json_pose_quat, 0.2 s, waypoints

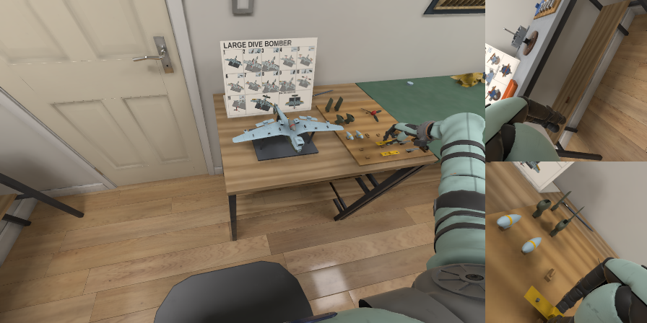R 501 -681 863, 10 0 -100, 100 0 10, 0, tips 12 32 105, 13 49 105, 6 37 59. L 147 555 904, -21 -1 -98, -15 -99 4, 81, tips 13 10 103, 18 -89 104, 3 -90 105. Base. Camera 147 -16 1338, 59 -13 -80, -18 -98 3
{"right": {"position": [0.501, -0.681, 0.863], "rotation": [0.036, 0.707, 0.706, 0.034], "gripper": 0.000, "thumb": [0.012, 0.032, 0.105], "index": [0.013, 0.049, 0.105], "middle": [0.006, 0.037, 0.059]}, "left": {"position": [0.147, 0.555, 0.904], "rotation": [0.014, 0.991, -0.077, -0.107], "gripper": 0.081, "thumb": [0.013, 0.010, 0.103], "index": [0.018, -0.089, 0.104], "middle": [0.003, -0.090, 0.105]}, "base": [0.000, 0.000, 0.000]}

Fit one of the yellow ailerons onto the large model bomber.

{"right": {"position": [0.501, -0.681, 0.873], "rotation": [0.035, 0.707, 0.706, 0.034], "thumb": [0.014, 0.041, 0.102], "index": [0.015, 0.040, 0.102], "middle": [0.006, 0.037, 0.057]}, "left": {"rotation": [0.015, 0.991, -0.077, -0.106]}}
